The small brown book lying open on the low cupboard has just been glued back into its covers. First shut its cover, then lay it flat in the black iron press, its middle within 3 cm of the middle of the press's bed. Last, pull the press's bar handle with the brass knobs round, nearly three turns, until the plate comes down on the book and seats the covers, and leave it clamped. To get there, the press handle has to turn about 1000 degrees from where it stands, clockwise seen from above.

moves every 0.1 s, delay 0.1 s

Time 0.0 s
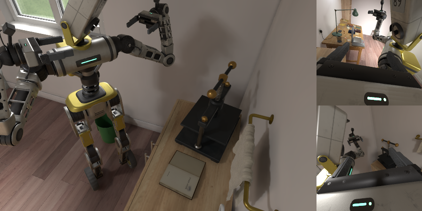C543 R422580411582508557557500418110e361646370 L475596486447514417416496553110e514661532

hold
R500502500 L500502500
R500508500e500508500 L500508500e500508500
R500516500e500516500 L500516500e500516500
R500523500e499523501 L500523500e499523499
R500526500e499526502 L500526500e498526497
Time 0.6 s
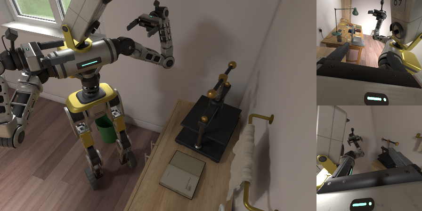C543 R422586411582508557557500418110e361650370 L475601486447514417416496553110e513664532

R500523500e499523501 L500523500e499523499
R500521500e500520500 L500520500e500520500
R500519500e500519500 L500519500e501519501
R500520500e500520500 L500520500e500520500
R500519500e500519500 L500519500e500519500
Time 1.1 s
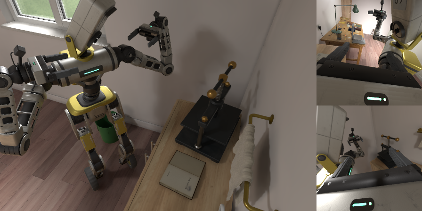C543 R422598411582507557557500418110e361662370 L475614486447514417416496553110e513677531

R500518500e500518500 L500518500e501518500
R500515500e501515498 L500515500e502515502
R500510500e502510498 L500509500e503509504
R500503500 L500503500
hold
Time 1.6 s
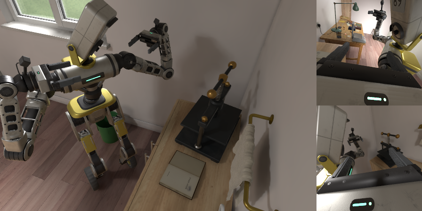C543 R422606411582508557557500418110e361671370 L475621486447513417416496553110e514685532

hold
hold
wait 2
L500499499500501500500
L499497496499502500500
L498495494498503500500
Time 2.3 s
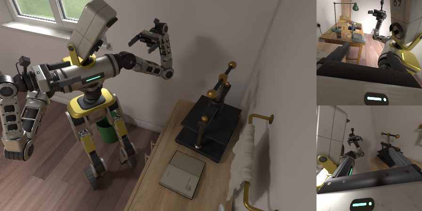C543 R422605411582508557557500418110e361671370 L475621486446514417416496554110e514685532

L498494491497505501500
L498492489496506502500
L497490486495507502500
L497488484495507502500e502496503
L498487481494507503500e501495505
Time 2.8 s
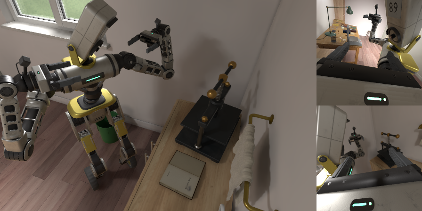C543 R422605411582508557557500418110e361671370 L473616480437507423423498563110e515684532

L500487477493507504500
L501488474493506505500
L502489471493505507500e502497499
L504491468492503508500e501497501
L506495465492501508500e501497501
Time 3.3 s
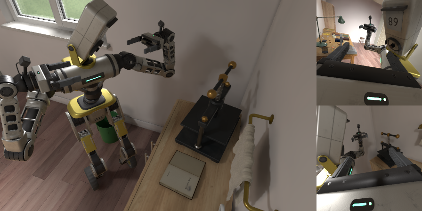C543 R422605411582508557557500418110e361671370 L473610467429493430430499572110e516681532

L508498462493499508500e502496500
L511502459494497509500e502496500
L513508456495494509500e502496500
L515516455497491509500e501496501
L516522455498489508500e501496502
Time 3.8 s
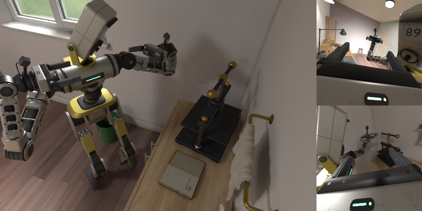C543 R422605411582508557557500418110e361671370 L478610446433473431429497570110e517679532

L517530456500487506500e501496502
L519537457502485505500e501495502
L519544460504484503500e501495503
L518550465506484502500e501494503
L517555470508483500500
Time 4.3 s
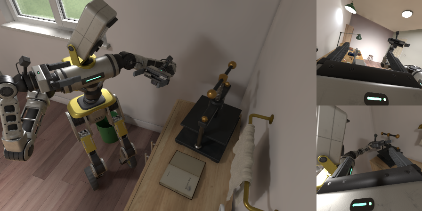C543 R422605411582508557557500418110e361671370 L487628422455468417414488550110e518677532

L516558476510483498500
L514560482511484496500
L513560488512485495500
L512559494512486494500e500495503
L510557499513488494500e499498504
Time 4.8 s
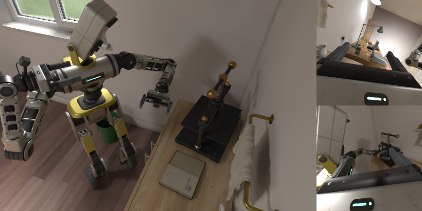C543 R422605411582508557557500418110e361671370 L495659410482485403403486520110e518675534

L508554503513490494500e500496503
L507548506512491493500
L506542508511492494500
L504535509510494495500
L503529508508495495500
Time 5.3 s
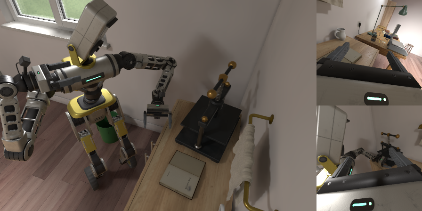C543 R422605411582508557557500418110e361671370 L499687412501508400400496499110e518674535

L502522507506496496500
L501516505505498497500
L501509503503499498500
L501503501
hold
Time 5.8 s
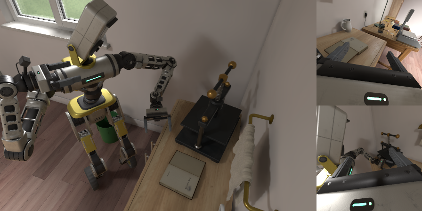C543 R422605411582508557557500418110e361671370 L500698415508518402400504493110e518674536

hold
L500500494501498501500
L500500485502496502495
L500501473503494503500
L500501462505491504493
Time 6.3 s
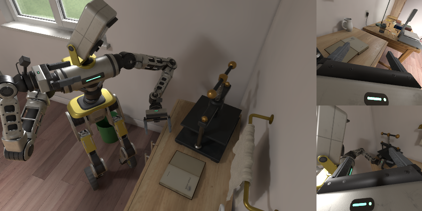C543 R422605411582508557557500418110e361671370 L500698412510519402401503490105e518676533

L500502450506488506500
L500502442508486507492
L503503439509484508500
L509504440509483508490
L518507445510481509500
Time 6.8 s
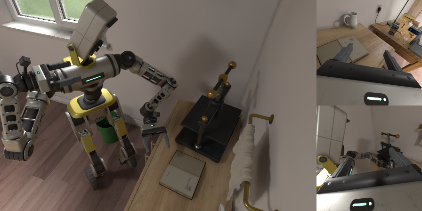C543 R422605411582508556557500418110e361671370 L501700381531535412407494464080e514692489

L527509451510480511490
L539512463509481511500
L550515476509481511491
L556517490508482510500
L557519499506485509495
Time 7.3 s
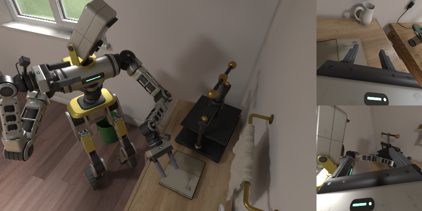C543 R422605411582508556557500418110e361671370 L517705361548556432424488436061e507687467

L552523503504488507500
L545526503503491505500
L533526500501494504500
L522523498500497502500
L513518498
